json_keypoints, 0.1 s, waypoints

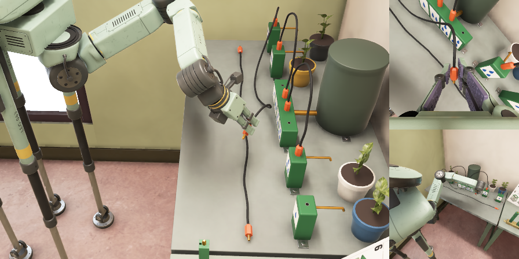R 775 -10 121, 44 43 -79, 87 -42 25, 16. Base. Camera 939 -894 905, -25 70 -67, 95 33 -1
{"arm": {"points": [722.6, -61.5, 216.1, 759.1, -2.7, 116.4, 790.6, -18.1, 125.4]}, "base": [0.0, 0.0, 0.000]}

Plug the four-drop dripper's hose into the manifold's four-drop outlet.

{"arm": {"points": [728.9, -45.3, 209.0, 786.6, 26.2, 131.2, 803.0, 15.5, 136.1]}, "base": [-0.1, -0.4, 0.000]}
